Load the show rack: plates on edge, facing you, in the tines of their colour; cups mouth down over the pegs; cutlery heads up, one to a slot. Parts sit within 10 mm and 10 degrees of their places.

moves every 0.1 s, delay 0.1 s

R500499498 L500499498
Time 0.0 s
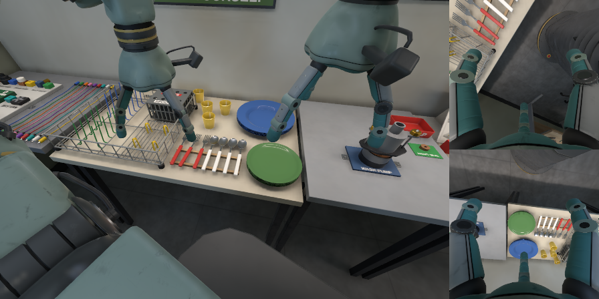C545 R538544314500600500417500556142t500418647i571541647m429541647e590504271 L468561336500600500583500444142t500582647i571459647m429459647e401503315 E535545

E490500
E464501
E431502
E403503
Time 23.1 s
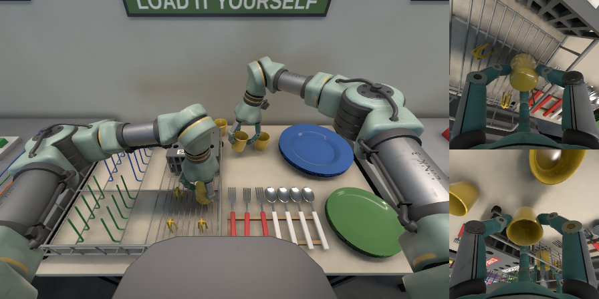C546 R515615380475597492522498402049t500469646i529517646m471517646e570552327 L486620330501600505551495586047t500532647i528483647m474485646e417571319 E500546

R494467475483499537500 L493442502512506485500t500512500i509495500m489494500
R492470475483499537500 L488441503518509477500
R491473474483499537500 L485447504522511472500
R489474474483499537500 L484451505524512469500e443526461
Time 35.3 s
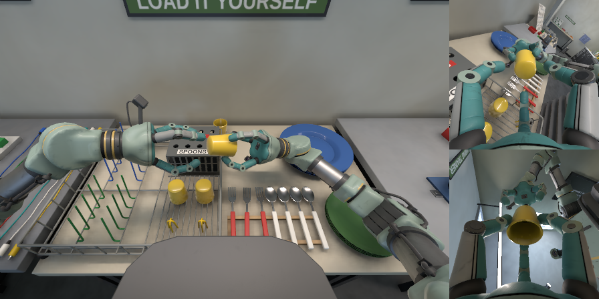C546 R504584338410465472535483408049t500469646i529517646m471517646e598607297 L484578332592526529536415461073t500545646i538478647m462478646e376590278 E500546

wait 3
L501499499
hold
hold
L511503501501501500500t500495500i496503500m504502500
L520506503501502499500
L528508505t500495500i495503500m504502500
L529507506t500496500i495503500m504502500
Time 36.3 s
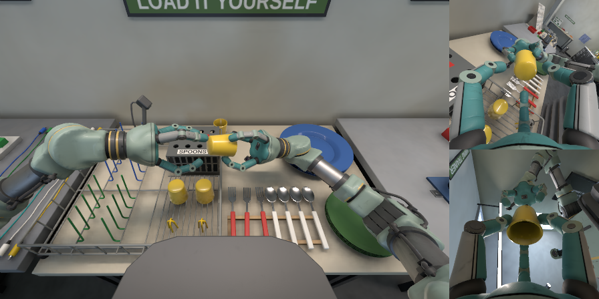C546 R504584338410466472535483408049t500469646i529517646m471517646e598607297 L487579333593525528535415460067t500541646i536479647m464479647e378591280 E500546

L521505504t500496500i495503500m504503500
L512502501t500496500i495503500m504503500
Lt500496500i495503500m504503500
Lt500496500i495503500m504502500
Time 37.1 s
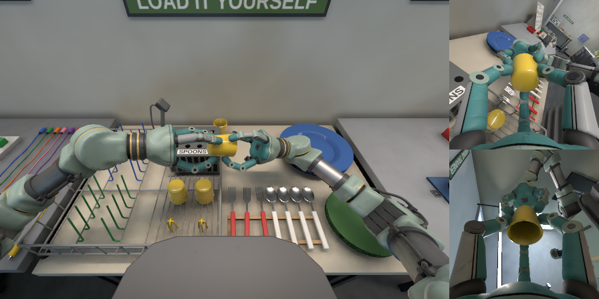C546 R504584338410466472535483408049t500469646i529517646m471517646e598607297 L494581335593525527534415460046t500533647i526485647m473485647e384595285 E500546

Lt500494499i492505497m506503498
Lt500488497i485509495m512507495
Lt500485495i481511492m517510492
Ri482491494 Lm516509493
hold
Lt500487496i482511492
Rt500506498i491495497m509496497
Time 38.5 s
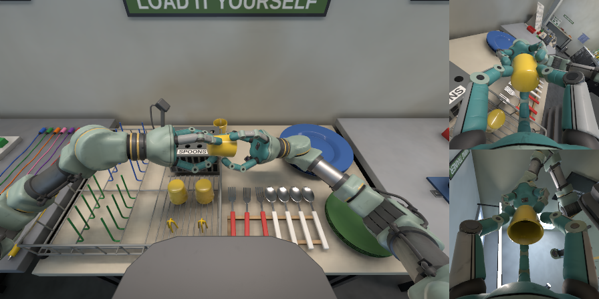C546 R504584338410465472535483408064t500461646i535521647m465520646e598607297 L494581335593525527534415460043t500531646i524485646m475486646e384595285 E500546

Rt500491500
hold
hold
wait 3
R509503507501501497500
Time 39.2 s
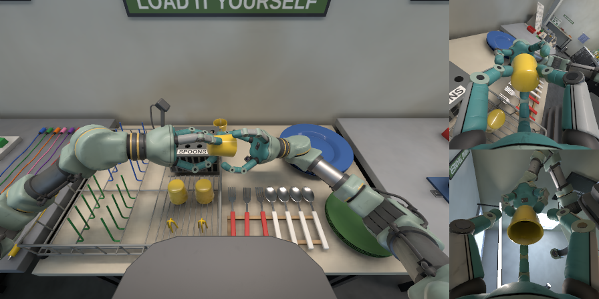C546 R504584338410465472535483408085t500449646i544526647m456525646e598607297 L494581335593525527534415460043t500531646i524485646m475486646e384595285 E500546

R525510520503503491500 Li482512492m516508494
R530515537506506482500 L495499494501502504500
R519518552508509472500 L486500486501506513500
R503517560510511464500 L481504478502511522500
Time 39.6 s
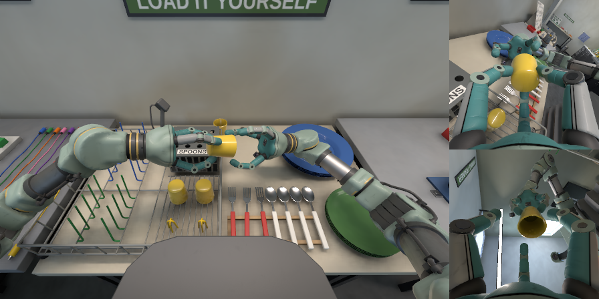C546 R510588345406477475529483406085t500449646i544526647m456525646e601603299 L493581334593526526536416459043t500531646i524485646m475486646e384594285 E500546

R492516563511513460500 L484509474503514530500
R487515562512513458500 L490513472504516534500
R486514560513514458500 L496515473504517536500
R486514559513514458500 L499515474504518537500
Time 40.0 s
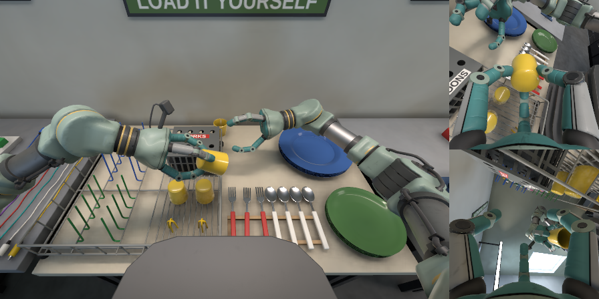C546 R507595366403522487510486401086t500449646i544526647m456525646e600586310 L489586326583554514553432450043t500531646i524485646m475486646e380582289 E500546

R486514558515514459500 L500515474504518537500
R485514557516515459500 L500515474504518538500
R484515557517515460500 L500516474504518538500
R483516558517516460500 L500518473504518538500
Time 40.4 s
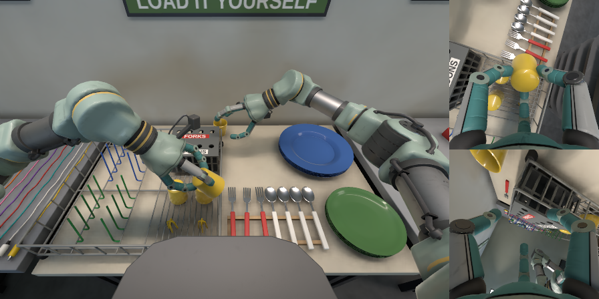C546 R503602385423563508492502400086t500449646i544526647m456525646e589568320 L488592317556583503564459435043t500531646i524485646m475486646e388567303 E500546

R482518559517516460500 L501519473504518537500
R483522554517515462500 L501524474504517536500
R484529545515514465500 L501530477504515533500m516507494
R488528530512511473500 L501528482503512526500
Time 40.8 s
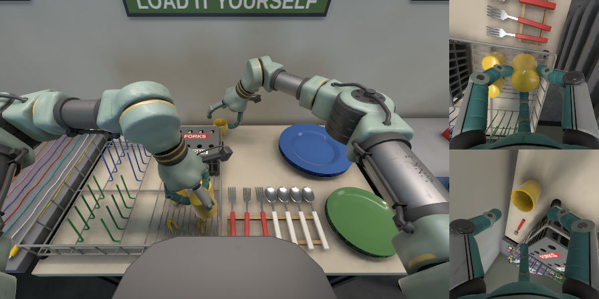C546 R498610405458585532481526405086t500449646i544526647m456525646e566555327 L487600309518598499561488421043t500531646i524485646m475486646e406552316 E500546

R492519515507507483500 L501519489502507516500
hold
hold
hold
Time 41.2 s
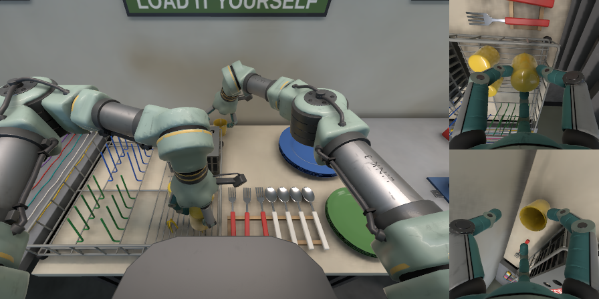C546 R496616412478588541480537409086t500449646i544526647m456525646e547555327 L487606305500600500555501417043t500531646i524485647m475486646e420547322 E500546

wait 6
R501498497
hold
R502498497
hold
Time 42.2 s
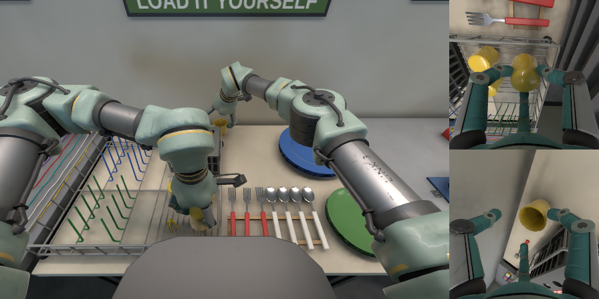C546 R496616411478589541480537409086t500449646i544526647m456525646e546555327 L487606305500600500555500417043t500531646i524485647m475486646e420547322 E500546

hold
R501498497
hold
R501502497t500505500i496497500m505497500 L500504499
R501510497 L500515499
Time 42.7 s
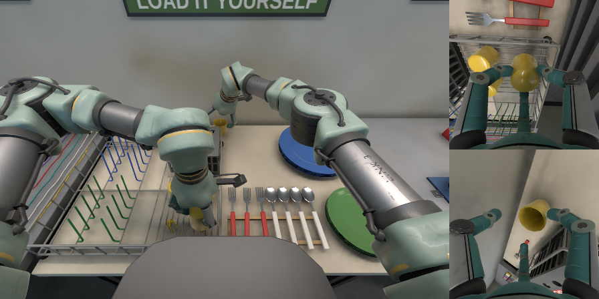C546 R496616411478589541480537409086t500449646i544526647m456525646e546555327 L487606305500600500555500417043t500531646i524485647m475486646e420547322 E500546

R501518497t500505500i496497500 L500526499
R501522497500499500500t500505500i496498500m504498500 L500532499
R501523497t500505500i496498500m504498500 L500531499
R500523497t500505500i495498500m504498500 L500524499
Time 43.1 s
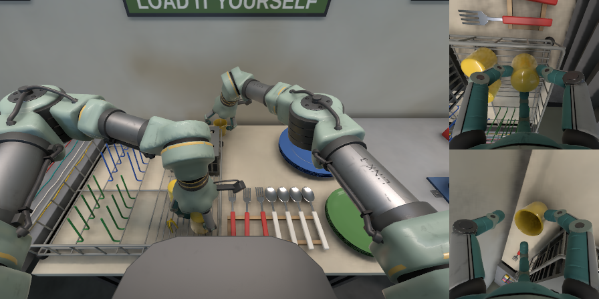C546 R496621411478589541481537409074t500456646i540522647m461522646e546558327 L487613305499600500555500417043t500531646i524485647m475486646e420552322 E500546

R500519497t500505500i496498500m504498500 L500515499
R501512497t500505500i496497500m504498500
Rt500505500i496497500m504498500
Rt500505500i495497500m504498500
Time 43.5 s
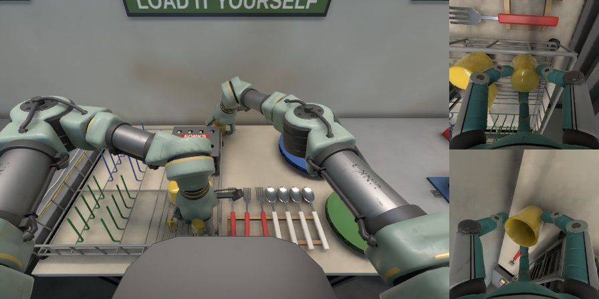C546 R496628411478589541481537409063t500462646i535520647m466520646e544563326 L487620305500600500555500417043t500531646i524485647m475486646e420556322 E500546

Rt500499500i495498500m504498500
R501498497i500501500m504497500
Rm504497500
Rt500504499i495497499m503498499
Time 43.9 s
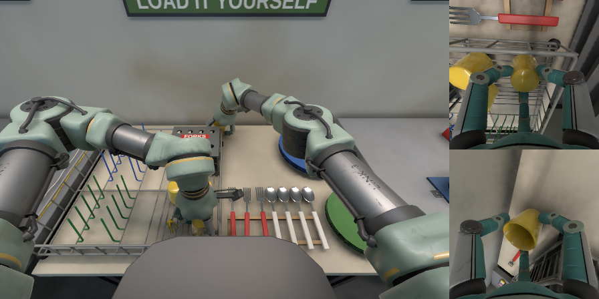C546 R496629411478589541481537409056t500463647i531518647m469518646e544563326 L487620305500600500555500417043t500531646i524485647m475486646e420556322 E500546

Rt500510498i488493497m509495497 Li482512491m515506495
Rt500514497i482489494m514492495
Rt500512497i482490493m516492494
Rt500510497m516492494
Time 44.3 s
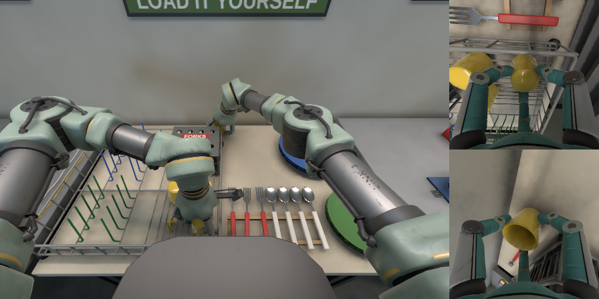C546 R496629411478589541481537409050t500468646i530517647m471515646e544563326 L487620305500600500555500417043t500531646i524485646m475485646e420556322 E500546

Ri483492494
hold
R501497497i482492494m516493494
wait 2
R504475495496501504500 Lt500493498i490506496m508504498
R506453493492502510500 Lt500499500i499500500m501500500
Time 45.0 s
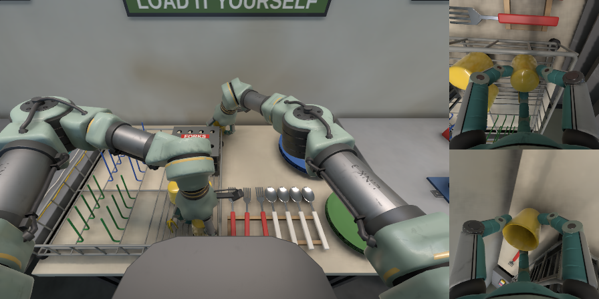C546 R496628411478589541481537409049t500469646i529517646m472515646e544563326 L486620305500600500555500417043t500531646i524485646m475485646e420556322 E500546

R510434487485503518500 Lt500502500i501500500m499499500
R510430478480504526500 L501496499t500503500i502499500m498499500
R509433469477504532500i482493493m517494494 L500477501502500498500t500504500i503499500m497499500e493492498
R507440462477504535500 L498456505504500493500t500507500i509496500m493496500
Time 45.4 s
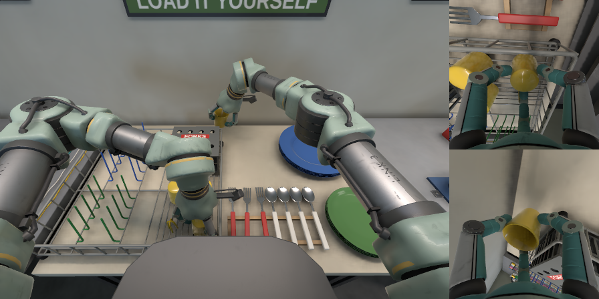C546 R498612408465589530473521406049t500469646i529517646m472515646e551554327 L487620305500600500555500417048t500533646i526484647m473484647e420556322 E500546

R505448456476503535500 L493447515509500483500t500510500i512494500m489494500
R503457452474502534500 L487450526513501473500
R501465450472501533500 L483457533515501466500
R498471450471500532500 L481463536516502462500
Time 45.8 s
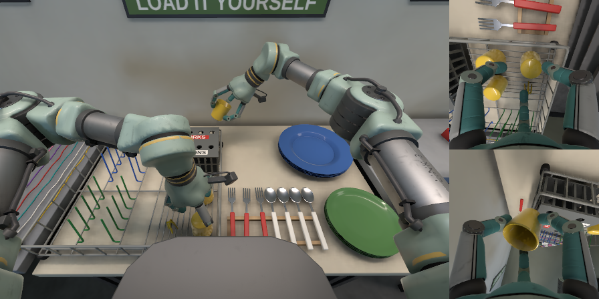C546 R498595395435575510468485406049t500469645i529517646m472516646e570553327 L485607310515599508555499416069t500543646i537478647m464479647e408552318 E500546

R497478449469499530500i481494493 L481467537517500461500
R497482448468499529500 L481469537518498462500
R497485446467498528500 L482470536520493463500
R497487443467499528500m517495495 L484470535522489465500
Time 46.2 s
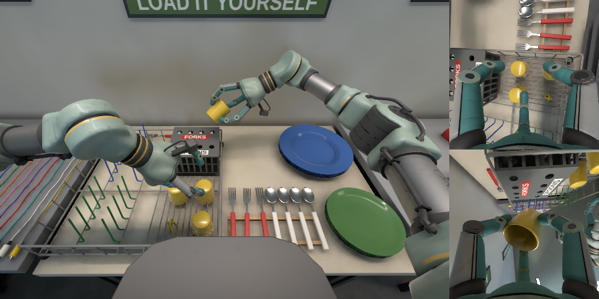C546 R498587381415552491478450416049t500469645i529517646m472516646e583563323 L482597321549584522552491415073t500544646i539477647m462478647e382562298 E500546

R496489440468499529500e527562474 L486468534524486466500
R497490441470500528500e525564470 L491467533524486468500
R499492456478500520500t500508498m518494494e517549475 L502470531522488470500
Re507527486 L513475529519491474500
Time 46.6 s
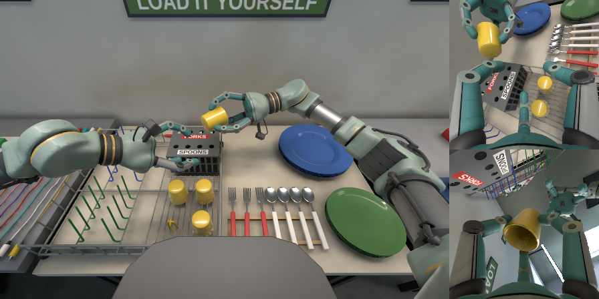C546 R496582361404513477502418443049t500469645i529518646m471516646e592580316 L476584335573547549560490420073t500544646i539477647m462478647e370572279 E500546

R501496490495500505500 L515484520513495482500
L510492511508497490500
L505496504
hold
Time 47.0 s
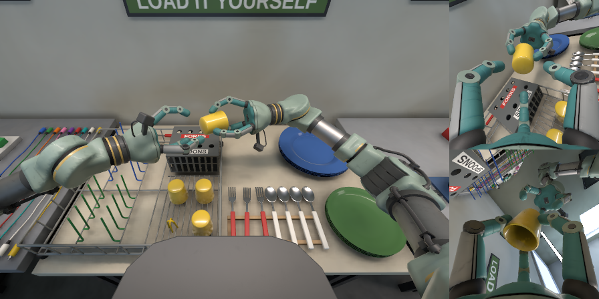C546 R496580355403501477510412453049t500469646i529518646m471516646e595587312 L479577343577521560563490423073t500544646i539477647m462478647e373583278 E500546

Rt500507498m519495494
hold
hold
hold
hold
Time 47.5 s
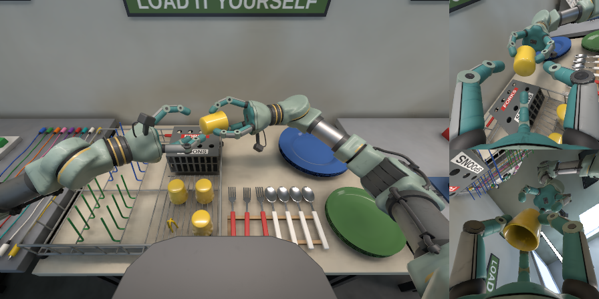C546 R496580355403501477511412453049t500469646i529518646m472516646e595587312 L480577344577518562564490424073t500544646i539477647m462478647e374585278 E500546

R500499499
R500500500
hold
hold
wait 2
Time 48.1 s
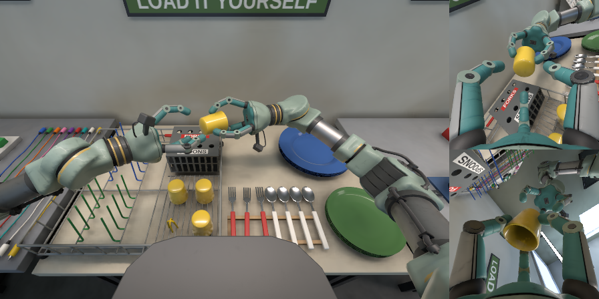C546 R496580355403501477511413453049t500469646i529518646m472516646e594587312 L480577344577518562564490424073t500544646i539477647m462478647e374585278 E500546

L509503505503501495500t500495500i496503500m504503500
L518507512506502491500
Rt499506498i480494493m519496493 L525509517506502491500t500495500i495503500m504503500e529541510
L526506518t500495500i495503500m505502500e533537515
L520503513t500495500i495503500m505502500
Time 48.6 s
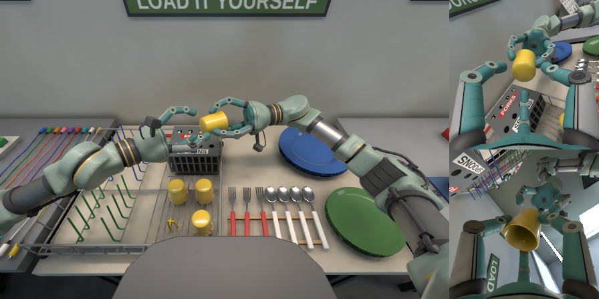C546 R496580355403501477511412453049t500469646i529518646m472516646e594587312 L484578347579510561562489422064t500540647i535480647m465480647e378592280 E500546

Ri481494493m518497494 Lt500495500i495503500m505502500
R500498498 Lt500495500i495503500m505503500
Ri481495494m518497495 Lt500501500i495503500m504503500
Rt499506498m519496494 Li495503500m504503500
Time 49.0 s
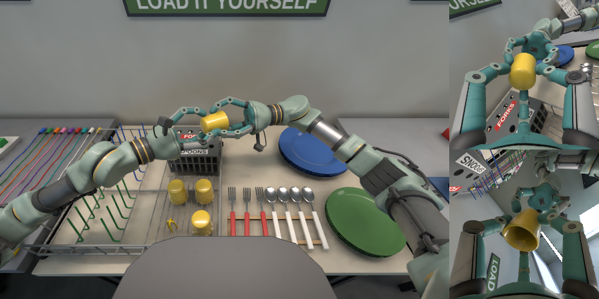C546 R496581355403501477511413453049t500469645i528517646m471517646e594587312 L489579350579508560561489421052t500535646i529483647m471483647e384598282 E500546

Rt499506498 Lt500498500i497502499m503502499
Ri481496494 Lt500492498i492504497m507504497
Lt500491498i491504496m508504497
Rt499506498 L501499500t500490498i490505496m509505497
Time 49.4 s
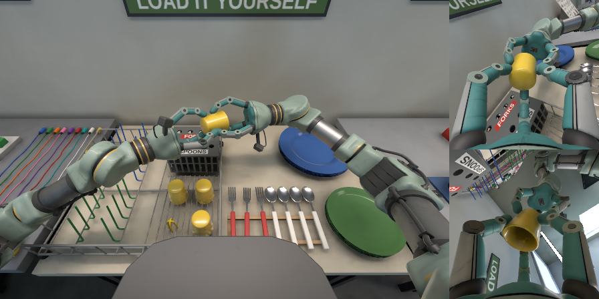C546 R496581355403501476511413453049t500469645i528517646m471517646e594587312 L489579350579508560561489421049t500535646i527485647m473485646e384598282 E500546

Rt499506498m518497494 Li489506496m511506496
Rt499506499i482496495 Lt500491498i488507496m512506496
Rt499506499 Lt500490497i487507495m513507495
Rt499506498m519496494 Li486508495m514508495
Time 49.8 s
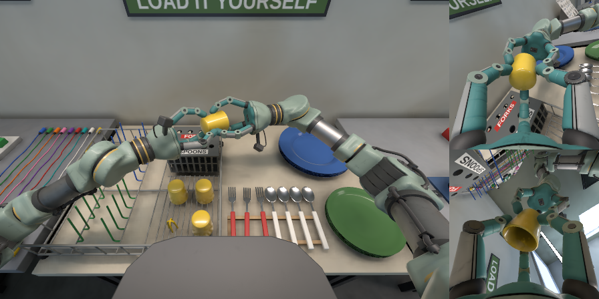C546 R496581355403501476511413453049t500469646i528517645m471517646e594587312 L489579350580508560561489421046t500532646i527485646m473485646e384598282 E500546

Rt499506498i482497495m520496494 Lt500490497i485508494m515508494
Rt499506498 Lt500490498i484508494m516508494
Rt499506498 Li484508493
Rt500503499i491498498m510498497 Lm517509493
Rt500501500i500500501m501500500 Lt500491497
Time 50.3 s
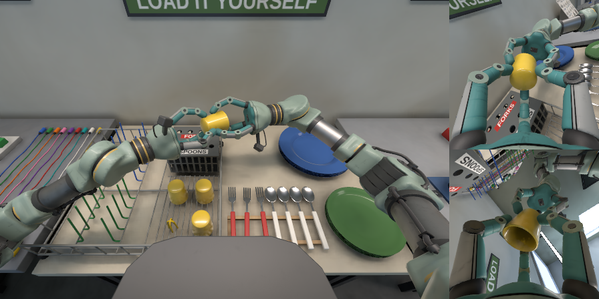C546 R496581355403501476511413453049t500469646i528516645m471517646e594587312 L489579350580508560560489421044t500529645i526486646m473485646e384598282 E500546

Rt500499500i501501500m499501500
Rt500498500i502502501m498502500
Rt500497500i504504501m498502500 Li484507494
Rt500492500i509507502m494504500 Lm517508494
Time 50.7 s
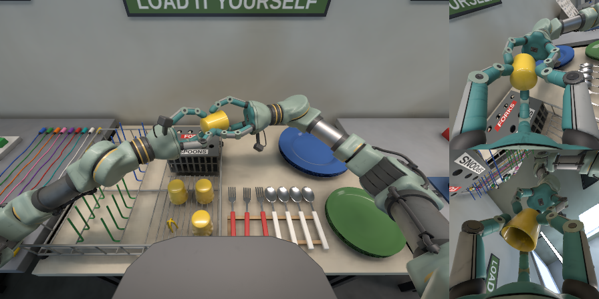C546 R496580355403501476511413453052t500466646i528515644m469518646e594587312 L489579350579508560561489421043t500529645i526487646m473486646e384598282 E500546

Rt500490500i512509502m493504500
Rt500493500i514511502m495503500
Ri515512502
Ri516513502 Lt500490497
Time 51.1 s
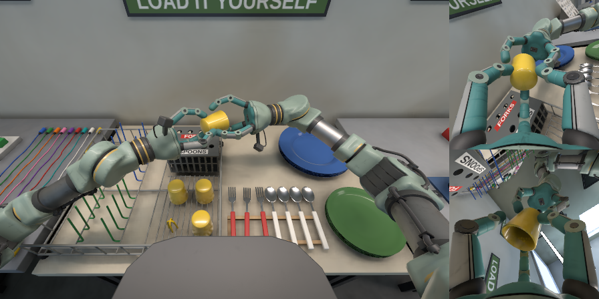C546 R496580356403501477511413453065t500456646i531516644m463522646e594587312 L489579350579508560561489421044t500530645i526487646m473486646e384598282 E500546

Ri517513502 Li484506494m516507494
Ri518514502
R508501498501498498500i518514502
R527508503503494494500i519515502
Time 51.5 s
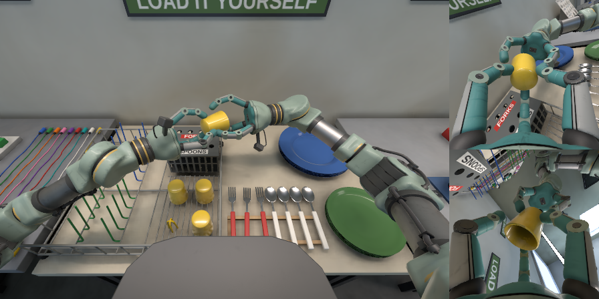C546 R496581356403501477510413452068t500456646i534518645m462522646e594587312 L489579350580508560560489421044t500531645i526488646m473486646e384598282 E500546

R542517499506489488500i520515501 L494500496498499503500i486505495
R550526488510482481500i519511500 L481500485493499509500t500484495i490502497m512504496
R548531475513477476500i501498500 L474502471486501516500t500487496i488507494m514508494
R539532466515474473500i489491500 L474506463479502522500t500489497i487509494m514510494
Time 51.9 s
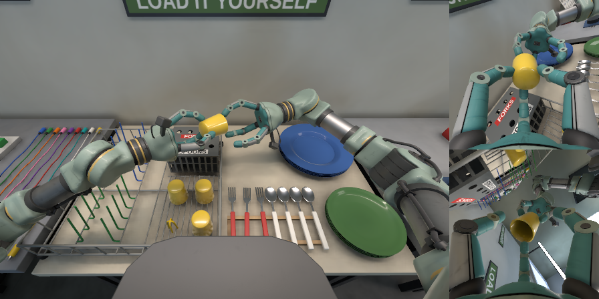C546 R508587354408517465505415447084t500456646i552533647m461523646e597581313 L486580347579514560562489422042t500532646i522486645m476485645e382596282 E500546

R535532464516473471500i487491499 L476511461475503527500
R533532464516473471500i492494499 L480515461472504529500i487508494
R532532465516473471500 L482516461471505531500
R532532465516474470500 L484517461472505532500
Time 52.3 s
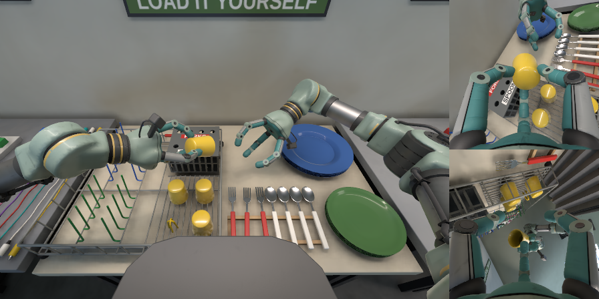C546 R520599343431550447498426433073t500456646i539523646m462523646e600570315 L479585336571551549563485424041t500533646i522488645m476486645e374577283 E500546

R532532464517474470500i499499500 L485516460474504534500
R532533463517474470500 L485517460476502535500
R531537463516475471500 L485518459477500537500
R529542464515476472500 L486520458478499538500
